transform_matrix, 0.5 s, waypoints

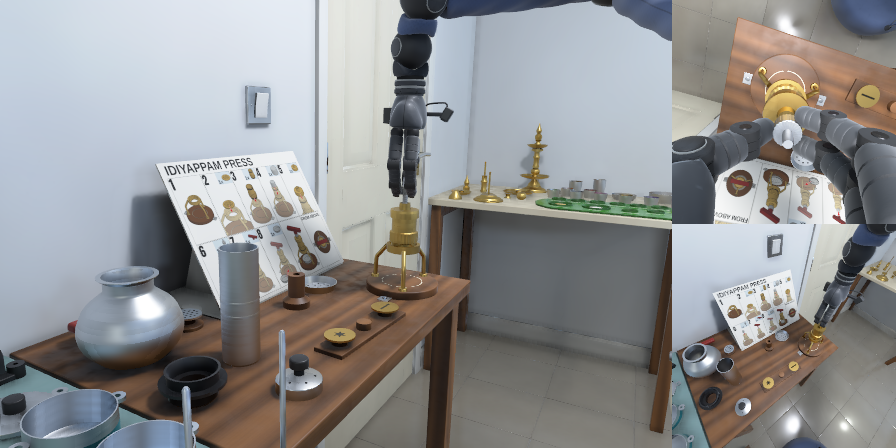R 657 -344 216, 0 0 -100, -31 95 0, 16, tips 0 -20 176, 15 19 178, -15 19 178. Base. Camera 183 575 355, 56 -80 -21, -82 -58 1
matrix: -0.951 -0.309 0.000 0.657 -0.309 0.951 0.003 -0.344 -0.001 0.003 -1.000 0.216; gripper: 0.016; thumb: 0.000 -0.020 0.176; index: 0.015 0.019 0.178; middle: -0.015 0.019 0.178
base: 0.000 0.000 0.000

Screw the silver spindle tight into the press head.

matrix: -0.800 0.600 0.001 0.654 0.600 0.800 0.003 -0.343 0.001 0.003 -1.000 0.215; gripper: 0.002; thumb: 0.000 -0.006 0.171; index: 0.015 0.009 0.174; middle: -0.015 0.009 0.174
